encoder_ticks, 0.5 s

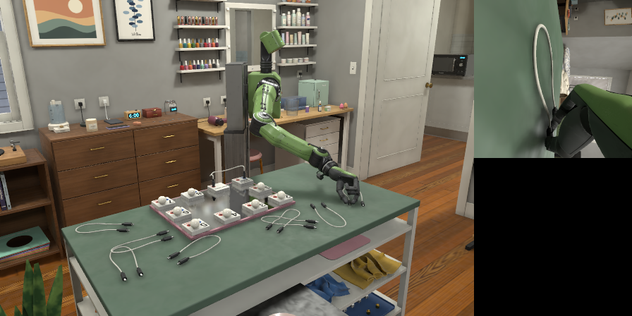R joints -18 74 73 -28 29, 416 -755 850, 1 -82 -57, 100 -4 8, 1, tips 13 35 123, 16 60 124, 6 44 72, -10 41 64. Torso joints 635. Base. Camera 212 -2080 1415, -15 94 -29, 99 15 -2
1840,2885,2883,1724,2373,1,13,35,123,16,60,124,6,44,72,-10,41,64,635,0,0,2048

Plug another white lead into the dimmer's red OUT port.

1844,2882,2880,1726,2370,0,16,44,121,17,51,122,7,44,66,-10,42,58,635,0,0,2048
